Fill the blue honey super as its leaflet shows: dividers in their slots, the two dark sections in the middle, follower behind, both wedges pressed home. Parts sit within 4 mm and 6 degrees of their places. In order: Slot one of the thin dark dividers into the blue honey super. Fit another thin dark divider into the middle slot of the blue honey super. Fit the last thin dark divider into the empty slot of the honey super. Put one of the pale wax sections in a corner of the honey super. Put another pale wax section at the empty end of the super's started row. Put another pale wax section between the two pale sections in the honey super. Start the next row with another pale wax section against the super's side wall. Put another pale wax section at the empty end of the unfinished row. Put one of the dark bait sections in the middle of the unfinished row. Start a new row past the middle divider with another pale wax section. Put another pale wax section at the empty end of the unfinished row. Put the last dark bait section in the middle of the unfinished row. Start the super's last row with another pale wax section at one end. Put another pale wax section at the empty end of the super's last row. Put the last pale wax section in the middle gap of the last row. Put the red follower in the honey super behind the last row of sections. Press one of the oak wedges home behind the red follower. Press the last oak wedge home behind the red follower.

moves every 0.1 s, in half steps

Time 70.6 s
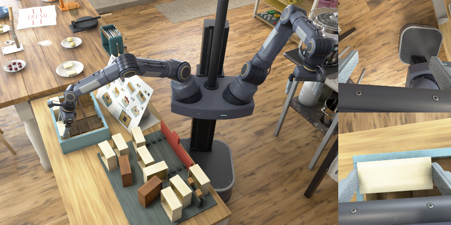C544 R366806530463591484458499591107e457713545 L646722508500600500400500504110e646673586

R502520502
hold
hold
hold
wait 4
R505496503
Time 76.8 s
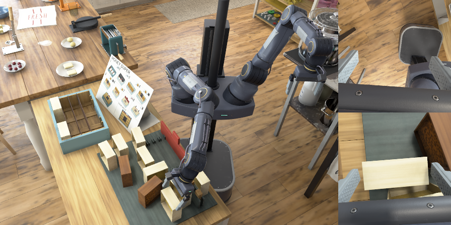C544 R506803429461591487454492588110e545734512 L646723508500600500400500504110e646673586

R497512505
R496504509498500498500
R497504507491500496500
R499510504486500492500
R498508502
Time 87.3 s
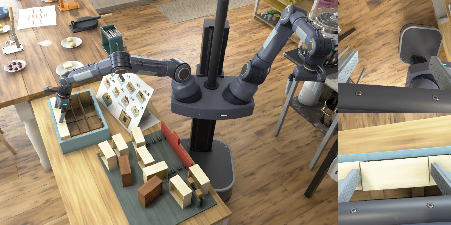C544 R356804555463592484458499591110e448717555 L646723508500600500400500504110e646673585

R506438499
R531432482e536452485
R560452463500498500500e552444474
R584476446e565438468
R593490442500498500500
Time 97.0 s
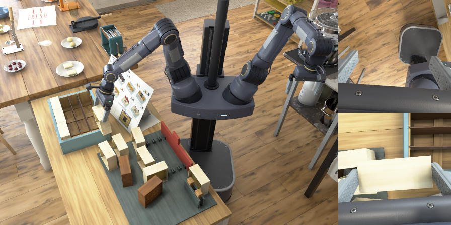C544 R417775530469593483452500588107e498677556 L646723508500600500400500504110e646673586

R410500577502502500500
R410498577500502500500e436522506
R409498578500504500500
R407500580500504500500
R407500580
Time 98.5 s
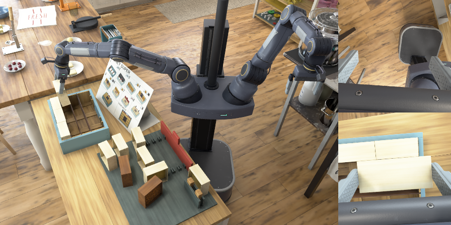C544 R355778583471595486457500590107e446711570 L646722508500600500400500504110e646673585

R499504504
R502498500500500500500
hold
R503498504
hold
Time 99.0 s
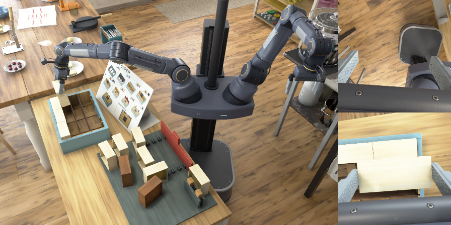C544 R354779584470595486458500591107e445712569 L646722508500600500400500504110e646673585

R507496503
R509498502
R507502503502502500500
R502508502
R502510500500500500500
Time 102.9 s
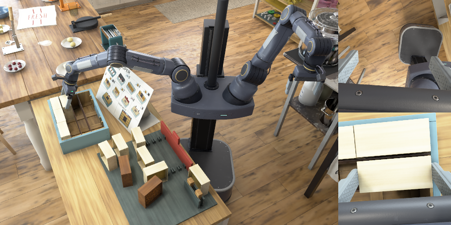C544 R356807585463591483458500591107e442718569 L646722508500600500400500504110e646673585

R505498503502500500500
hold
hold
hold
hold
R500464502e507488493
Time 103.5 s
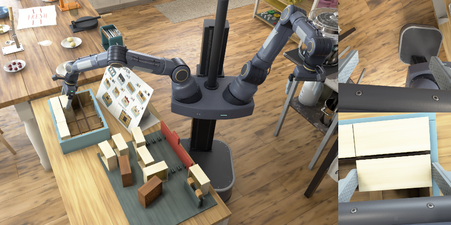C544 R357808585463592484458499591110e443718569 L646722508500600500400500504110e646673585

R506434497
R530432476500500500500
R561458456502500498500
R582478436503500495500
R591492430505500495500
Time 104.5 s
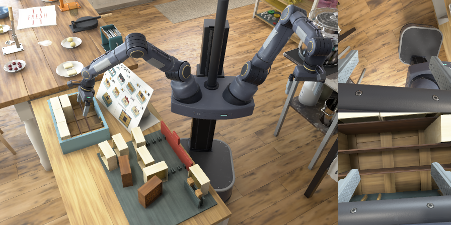C544 R390796558468594488457497590110e469692554 L646722508500600500400500504110e646673585

R593500430503500493500
R593500428503498495500
R595500428503498495500
R593500428505498495500e572490458
R593500428505500493500e577496453
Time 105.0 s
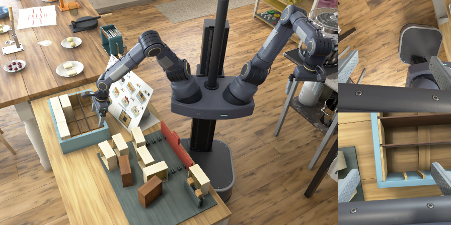C544 R413796539472596491456496590110e486686546 L646723508500600500400500504110e646673585

R594502426505500493500e581502455
R593502428503500495500e580504461
R593500430503498495500e583506463
R595500428503498495500e585510464
R593500428503498493500e584516468
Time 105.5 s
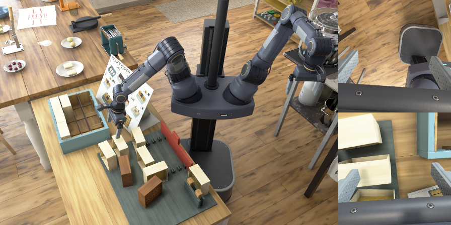C544 R437797520477597494455495589110e507687536 L646723508500600500400500504110e646673586

R593500428503500493500e583520475
R593500428503500495500
R593502428505498495500
R593502428505498495500
R591500429503498493500
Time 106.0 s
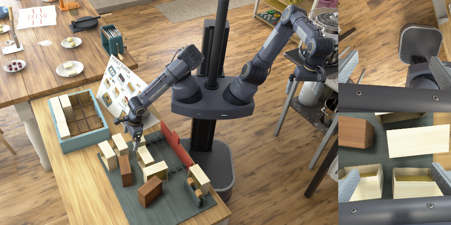C544 R460797501481598498455493589110e528693530 L646723508500600500400500504110e646673586

R587500431503500493500
R577502441503500495500
R554512460
R531520478500498498500e518522487
R509516492
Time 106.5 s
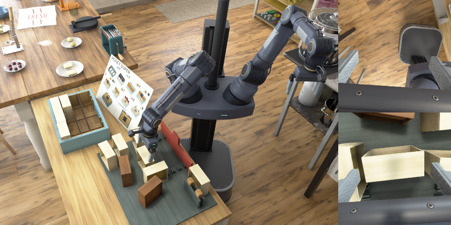C544 R476799488484599500454492589110e538699527 L646723508500600500400500504110e646673586

hold
hold
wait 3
R498500502
R496500503
R496500503
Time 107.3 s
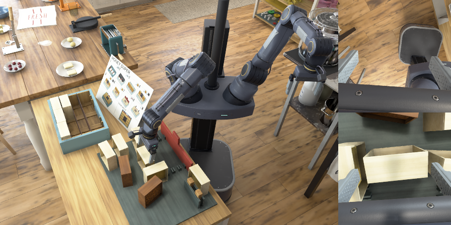C544 R476800487484599500454493588110e538700527 L646723508500600500400500504110e646673586

hold
hold
R498506502
R496514503
R496520503
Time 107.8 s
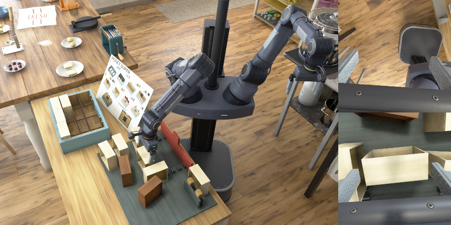C544 R476802487484599500454493588110e538700526 L646723508500600500400500504110e646673586

R496518503
R497512505
R497506507
R497508507493500495500
R499512504488500492500
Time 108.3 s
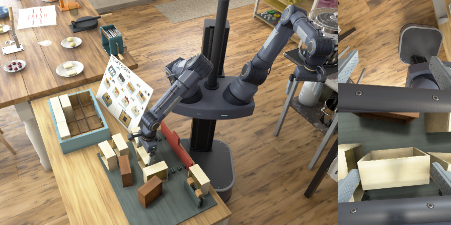C544 R475805488486599497454496589110e536701525 L646723508500600500400500504110e646673586

R498514502489502494500
R500514500
hold
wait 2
R498498502500500500488
hold
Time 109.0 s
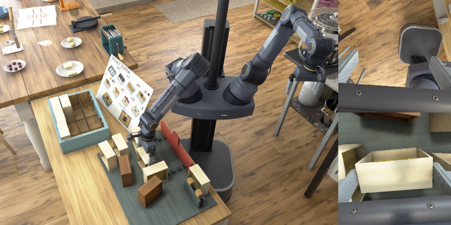C544 R475808488488599494454500589110e532699525 L646723508500600500400500504110e646673586

hold
hold
hold
hold
R500466502
R500430502
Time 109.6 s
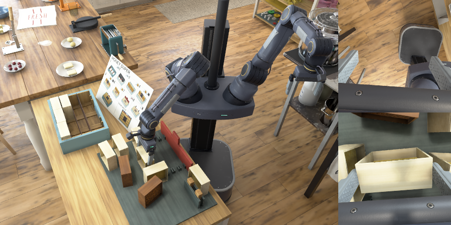C544 R475804488488599494454500589107e533698526 L646723508500600500400500504110e646673586

R500402502e522464541
R496390501e520464543
R480390500e503468536
R455398498e480472522
R424428498502500498500e451488499
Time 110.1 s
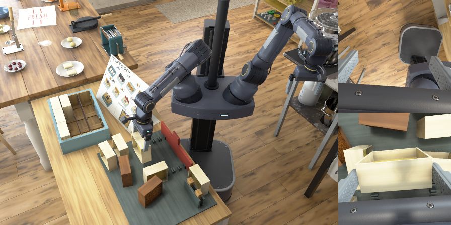C544 R470777488488599494454500589107e534689536 L646723508500600500400500504110e646673586

R398454496502502498500e427502479
R385484503502502498500e417514470
R382494511e413518471
R387500525500502498500
R389500541
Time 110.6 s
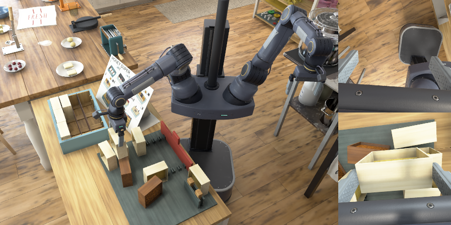C544 R441774491490599495455500590107e514692531 L646723508500600500400500504110e646673586

R396502554500502498500
R400502563
R405504568502502498500e429514503
R403502573e427520503
R405502570502502500500
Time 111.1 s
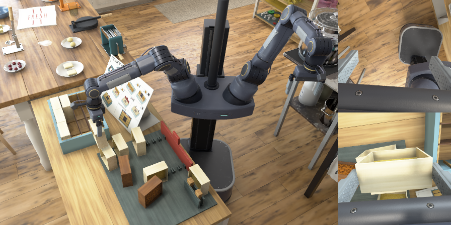C544 R416775507492600496457500590107e494694532 L646723508500600500400500504110e646673586

R403502571502502498500
R407502570
R405502572
R407502570500502500500
R405502568502502498500
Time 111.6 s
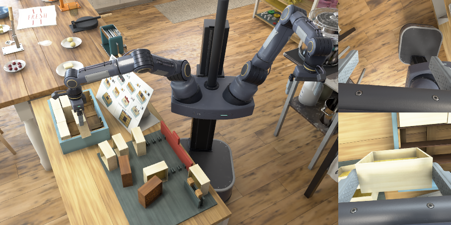C544 R392776525494600497458500591107e474702537 L646723508500600500400500504110e646673586

R410502565502502498500e417554525
R423504559e428550527
R447512542500502500500e449540522
R472520523
R490514510
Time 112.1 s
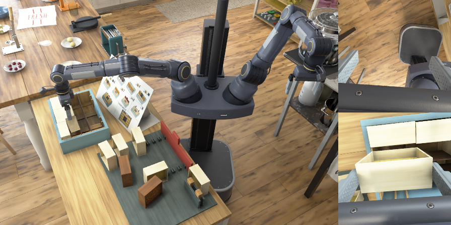C544 R377780536495600498459500591107e458713543 L646722508500600500400500504110e646673586

R498504502
hold
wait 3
R504496501
R507496503
hold
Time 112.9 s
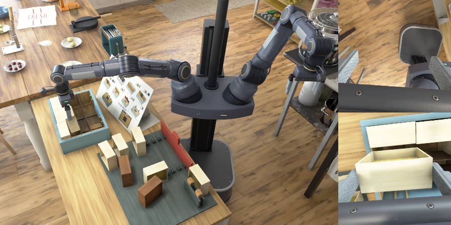C544 R377780535495600498459500591107e458713543 L646722508500600500400500504110e646673586

hold
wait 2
R502502502
R502508502
R502510502
R502510502
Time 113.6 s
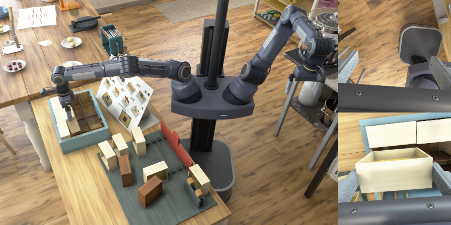C544 R378781535495600498459500591107e458713543 L646722508500600500400500504110e646673586

R502510502
R502510502
R502510502
R502508502
R502510502
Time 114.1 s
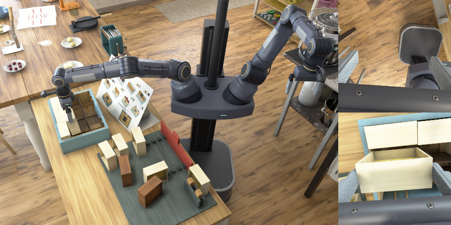C544 R378784535495600498459500591107e458714542 L646722508500600500400500504110e646673586

R500510502
R498510500
R498508500
R502508502498498502500
R505506503499498504500
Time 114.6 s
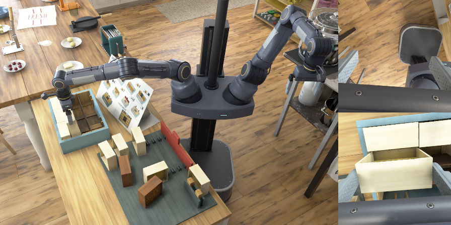C544 R377788535495600498459500591107e457715542 L646722508500600500400500504110e646673586

R505502503498500502500
hold
R503498504
hold
R505500503500500502500
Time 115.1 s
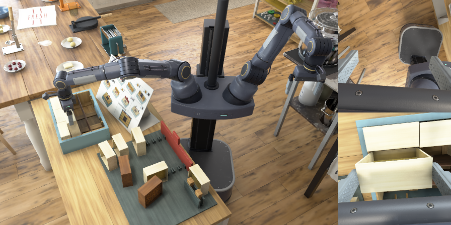C544 R378788535494600497459500591107e458714541 L646722508500600500400500504110e646673586

R507514503499500504500
R511530502497500507500
R513544502496500509500
R511552502495500507500e510506486
R507558503e499522486
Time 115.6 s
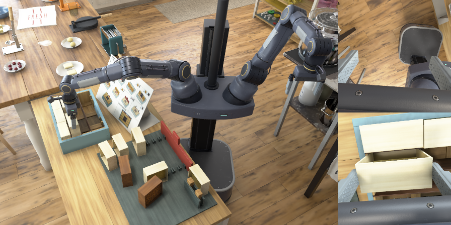C544 R379795536488599495459500591107e461713539 L646722508500600500400500504110e646673586

R502560502500500500500
R502550502
R502536502500500500510
R502516502
R502504502
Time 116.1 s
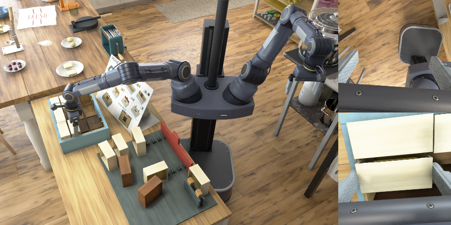C544 R379808536487599494459500591108e459719537 L646722508500600500400500504110e646673586

hold
R502498502
hold
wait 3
R502468502
R506440499
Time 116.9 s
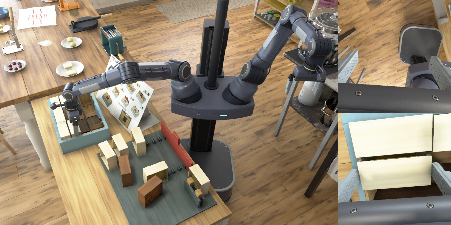C544 R379805535487599494459500591110e459718538 L646722508500600500400500504110e646673586

R525434481500502502500
R550450462500504502500
R569474443501504504500e569464465
R578490437501504506500
R583498432501506506500
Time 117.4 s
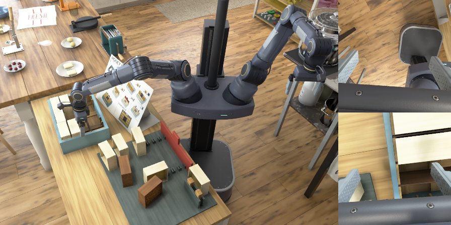C544 R394796523483599495461498592110e473708532 L646723508500600500400500504110e646673585

R583498434501506504500
R583500432501506504500
R583500432501506504500e581494467
R583500432501506504500e581500467
R585500430501504504500e582502471
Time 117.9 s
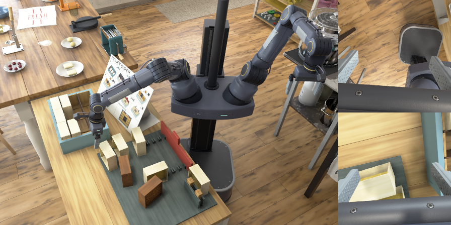C544 R415797505479598497467496594110e493704524 L646723508500600500400500504110e646673586

R583500432501504506500e579504475
R583500432501506506500e581510477
R585498430499506504500e581516477
R585500430499506504500e578520480
R583500432501506504500e574524482
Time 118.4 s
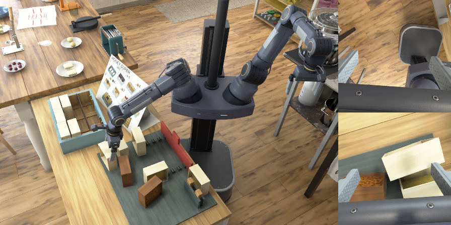C544 R436797486475597498472494596110e513707518 L646723508500600500400500504110e646673586

R581500432501506504500
R574500440501504504500
R564502448501504504500
R545512465
R523520482
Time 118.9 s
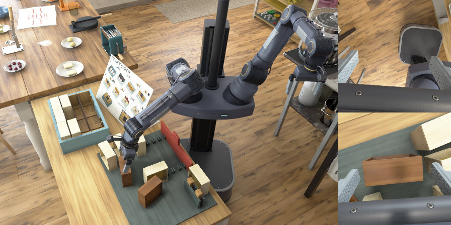C544 R452798473472596500476492597110e528713515 L646723508500600500400500504110e646673586

R507516495
hold
hold
R500498502
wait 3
R498500500
hold
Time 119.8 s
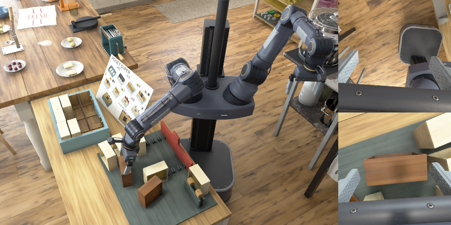C544 R452800472472596500475493597110e528714514 L646723508500600500400500504110e646673586

R498500502
hold
hold
R498506502
R499514504
R499520504
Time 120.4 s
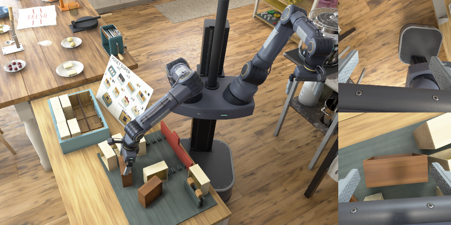C544 R452801473472596500476493597110e527715514 L646723508500600500400500504110e646673586

R498518502
R499512504
R498506509498500500500
R498506509492500499500
R499508504485500497500e495488505
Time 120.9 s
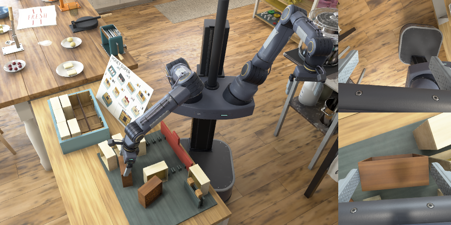C544 R452805473472596498475495597110e527715514 L646723508500600500400500504110e646673586

R500508502e497492505
hold
hold
R498498502500500500488
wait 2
R500498502
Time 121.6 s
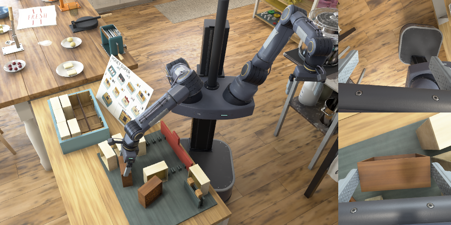C544 R452806473473596494475500597110e526714515 L646723508500600500400500504110e646673586

hold
hold
hold
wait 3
R500468502
R500434502
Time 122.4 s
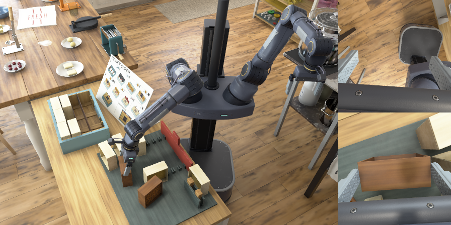C544 R452804473473596494475499597107e527713515 L646723508500600500400500504110e646673586

R500402502
R498392502e509460527
R500386500e509462527
R497390505e503462528
R483396517e491460528
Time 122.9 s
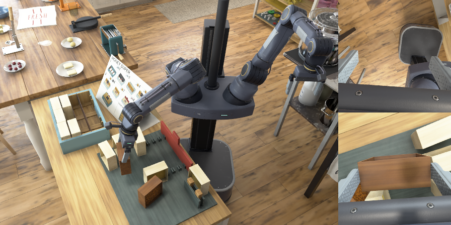C544 R452778474473596493475500597107e529702522 L646723508500600500400500504110e646673586

R466410535500498500500e479460528
R443446557502496498500e464466525
R428482572502496498500e453474519
R417504580502496498500e446480516
R417508582502496500500
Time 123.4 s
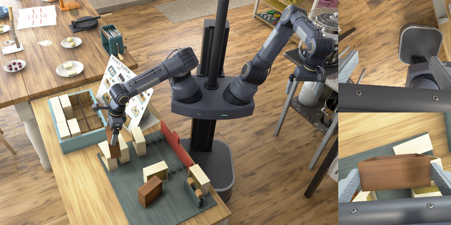C544 R437766488475597493472499596107e519693529 L646723508500600500400500504110e646673586

R419508580502496500500
R421508580502494500500
R421506580502494498500
R421506581502496498500
R419506580502496500500e433502514
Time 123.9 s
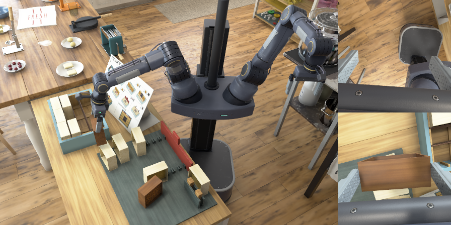C544 R417768508477597494468498595107e502690534 L646723508500600500400500504110e646673586

R421508580502496500500e433506512
R419508582502496500500e428510517
R419506582502496498500e427512522
R419506582502494498500e425518522
R421506580
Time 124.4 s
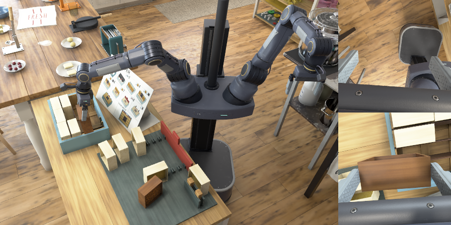C544 R396771529479598495464497593107e484693539 L646722508500600500400500504110e646673586

R421508580502496500500
R421506580502496500500
R419506582502494500500
R419506582502494500500
R428506574
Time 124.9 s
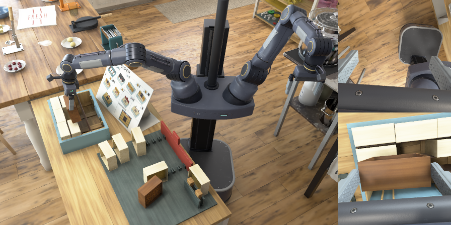C544 R376773549480598496460496591107e464701547 L646722508500600500400500504110e646673586

R439508564500496500500
R459514544
R478520526500498500500e473530507
R492514510e489518498
hold
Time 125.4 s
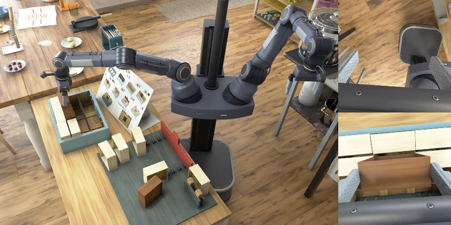C544 R366777559481598495458496591107e454709552 L646723508500600500400500504110e646673585

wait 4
R505496503
hold
hold
hold
R502498502
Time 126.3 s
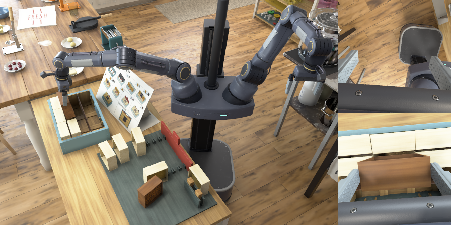C544 R366777559481598496458496591107e454709552 L646722508500600500400500504110e646673585

R502502502
R502508502
R504508499
R504506497
R504506497
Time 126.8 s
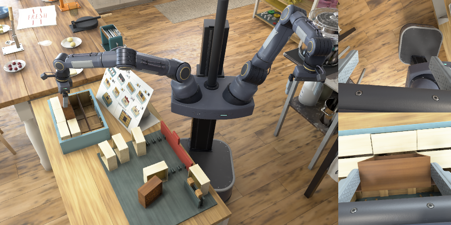C544 R366779558481598496458496591107e455709552 L646722508500600500400500504110e646673585

R502508502498500498500
R501510506
R501510506495500497500
R499510506496500499500
R499508506496500499500
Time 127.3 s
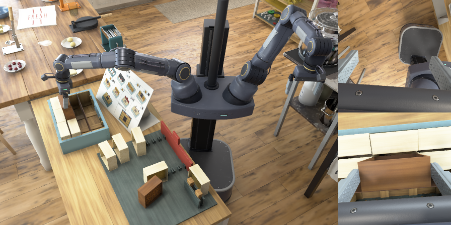C544 R366782559482598493458499591107e453711553 L646722508500600500400500504110e646673585

R501508504
R503508504
R500508502
R498508500
R500508502498500502500
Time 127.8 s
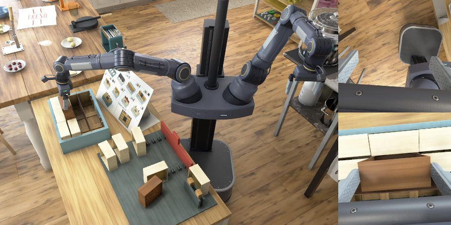C544 R366785559483598492458500591107e452712553 L646722508500600500400500504110e646673585

R505508503
R507504503498500502500
hold
R502498502
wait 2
R505510505499500504500
